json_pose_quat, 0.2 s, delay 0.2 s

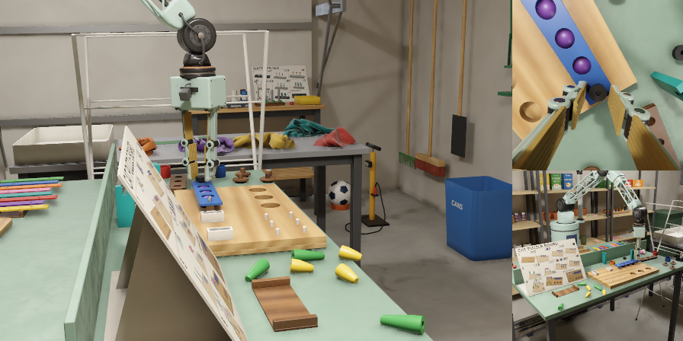R 932 117 83, 0 0 -100, -77 64 1, 39. Base. Camera 782 -1412 396, 18 96 -20, 98 -19 -2
{"arm": {"position": [0.932, 0.117, 0.083], "rotation": [0.001, 0.427, -0.904, -0.003], "gripper": 0.039}, "base": [0.000, 0.000, 0.000]}

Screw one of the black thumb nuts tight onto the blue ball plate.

{"arm": {"rotation": [0.001, 0.695, -0.719, -0.002]}}
